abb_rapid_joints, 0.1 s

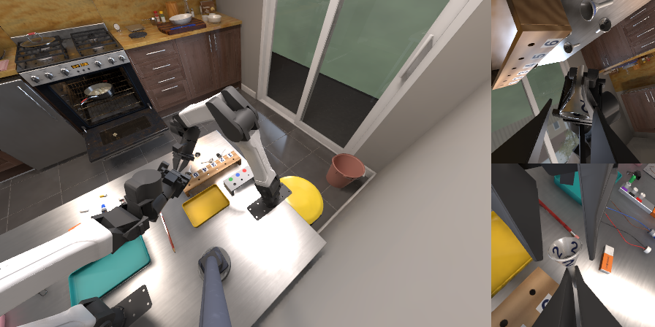R joints 20 26 96 63 38 51, 322 -38 114, -32 72 -61, 63 64 44, 6. L joints 66 -9 135 -11 111 -24, 297 -32 137, 68 -62 -40, 72 46 52, 46. Camera -102 -45 637, 47 -37 -80, -61 -79 0
T_ROB_R: MoveAbsJ [20.1,26.1,95.9,62.6,37.8,50.7], vmax, fine, tool0;
T_ROB_R: g_MoveTo 5.9;
T_ROB_L: MoveAbsJ [65.7,-8.8,135.0,-11.0,111.4,-24.5], vmax, fine, tool0;
T_ROB_L: g_MoveTo 45.5;

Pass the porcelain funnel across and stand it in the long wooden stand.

T_ROB_R: MoveAbsJ [20.2,26.1,95.9,62.7,37.9,50.5], vmax, fine, tool0;
T_ROB_R: g_MoveTo 3.5;
T_ROB_L: MoveAbsJ [65.6,-8.7,134.8,-11.0,111.7,-24.5], vmax, fine, tool0;
T_ROB_L: g_MoveTo 26.8;
